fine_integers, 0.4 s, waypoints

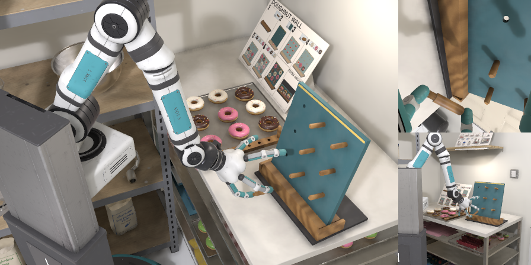R 322 -427 127, 59 -53 -61, -20 -83 53, 158, tips 0 -119 127, 111 -36 130, 69 94 129, -35 55 149, -57 -17 148. Base. Camera -563 -835 1146, 62 43 -66, 54 -84 -3
32182,-42742,12732,23873,-128,8717,15810,0,-11852,12688,11098,-3605,12966,6897,9446,12947,-3536,5508,14851,-5666,-1698,14833,0,0,0

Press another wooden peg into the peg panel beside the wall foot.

31083,-42533,12217,23977,2977,6115,15804,0,-11844,12695,11157,-3632,12904,6860,9431,12942,-3545,4928,14892,-5383,-1144,14820,5,-3,3
